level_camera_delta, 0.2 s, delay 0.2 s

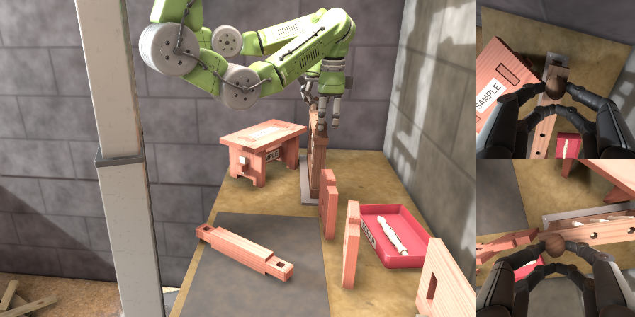R 242 304 950, 0 100 0, 26 0 97, 24, tips 18 -20 145, 18 20 146, -18 4 140, -18 -5 140. L 264 305 1205, 0 100 0, 100 0 6, 24, tips 20 20 145, 18 -20 146, -18 -4 140, -18 5 140. Base. Camera 534, -1 39 92, 100 2 0

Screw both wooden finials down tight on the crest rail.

R493499491500576500485t500540475i500447459m500463469r500537470 L489499503500576500485t499461475i501553459m500536470r500464471 B500500500
